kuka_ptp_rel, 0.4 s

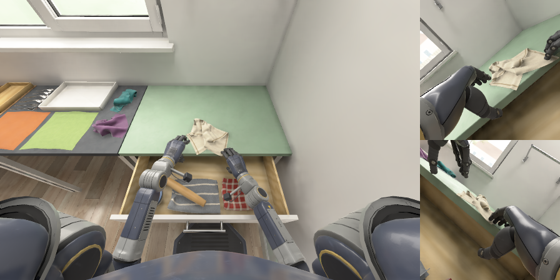R joints -20 -23 5 97 -54 9 54, 436 -81 783, 62 25 -75, 69 28 66, 75, tips 15 1 124, 21 92 125, 4 92 126, -13 93 122, -27 91 108. L joints -14 -17 5 115 10 -31 -9, 455 121 848, 48 -12 -87, -84 22 -49, 79, tips 15 -1 124, 20 -95 127, 4 -94 125, -13 -95 122, -28 -96 107. Torso joints 575. Base. Head 0 54. Camera 103 0 1426, 58 0 -81, 0 -100 0

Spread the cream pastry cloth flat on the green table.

R: GRIP(60.6)
R: SET_index({index_x -0.7, index_y 1.1, index_z -0.4})
R: SET_middle({middle_x 0.5, middle_y 0.3, middle_z -1.3})
L: PTP_REL {A1 7.33, A2 -0.39, A3 -14.19, A4 -3.61, A5 -19.56, A6 5.66, A7 16.45}
L: GRIP(74.3)
L: SET_thumb({thumb_x -0.1, thumb_y -7.7, thumb_z 0.3})
L: SET_index({index_x 0.0, index_y -4.5, index_z 0.3})
L: SET_middle({middle_x 0.6, middle_y 3.9, middle_z 0.0})
L: SET_ring({ring_x 0.0, ring_y 2.0, ring_z 0.0})
L: SET_little({little_x 0.0, little_y 2.0, little_z 1.1})
